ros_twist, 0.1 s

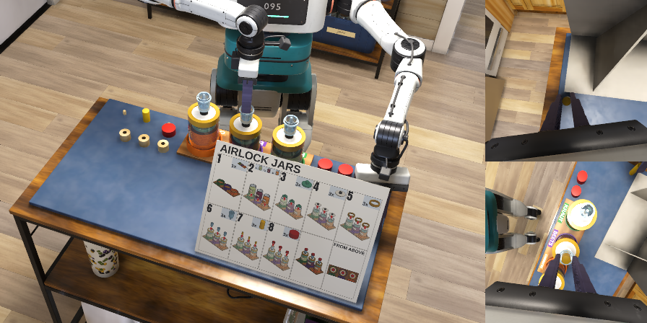R 453 -59 232, 1 -1 -100, 100 -5 1, 30. L 710 282 64, 34 -1 -94, -4 -100 0, 21. Base. Camera 1689 -67 1318, -69 0 -73, -4 100 4

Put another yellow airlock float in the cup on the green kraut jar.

right_twist: {linear: {x: -0.009, y: -0.004, z: 0.060}, angular: {x: 0.00, y: 0.00, z: 0.00}}
right_gripper: {position: 0.030}
left_twist: {linear: {x: -0.009, y: -0.004, z: 0.060}, angular: {x: 0.00, y: 0.00, z: 0.00}}
left_gripper: {position: 0.011}
cmd_vel: {linear: {x: 0.000, y: 0.000}, angular: {z: 0.00}}
